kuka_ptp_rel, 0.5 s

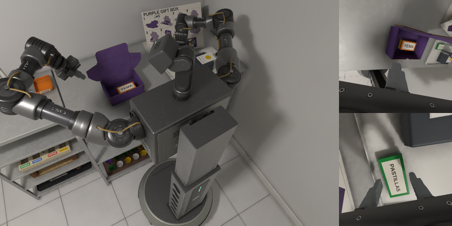R joints 100 42 -114 90 -72 8 46, 554 -362 48, -1 0 -100, -100 -3 1, 60. L joints 119 47 -110 97 -62 38 -31, 539 258 244, -1 -50 -87, -1 -87 50, 0. Torso joints 724. Base. Camera -370 346 1091, 47 -33 -82, -54 -84 3

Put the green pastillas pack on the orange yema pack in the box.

R: PTP_REL {A1 0.00, A2 -0.08, A3 -0.01, A4 -0.06, A5 -0.01, A6 0.02, A7 0.02}
R: GRIP(66.1)
L: PTP_REL {A1 -0.03, A2 0.00, A3 -0.04, A4 -0.10, A5 0.00, A6 0.05, A7 -0.11}
